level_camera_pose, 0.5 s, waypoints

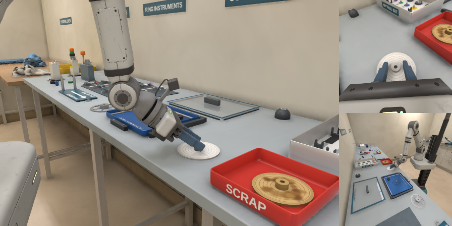R 68 270 628, 79 61 9, 11 0 -99, 38. Camera 294, 0 29 96, 100 1 0
R517567407579561509511500401038

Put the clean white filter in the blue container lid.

R517568407579561509511500401018
